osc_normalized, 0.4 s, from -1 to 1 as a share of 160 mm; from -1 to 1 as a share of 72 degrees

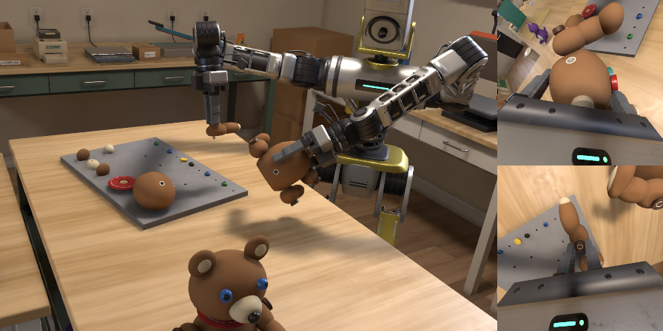R 451 -376 209, 15 18 -97, 70 67 23, 20. L 530 -167 155, 28 -79 -55, -75 17 -64, 98. Base. Camera 1607 17 625, -89 -22 -40, -28 96 8

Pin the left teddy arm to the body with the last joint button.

[0.234, 0.539, 0.325, -0.027, -0.174, 0.485, 1.00, 0.000, 0.000, 0.000, 0.000, 0.000, 0.000, -0.60, 0.000, 0.000, 0.000]
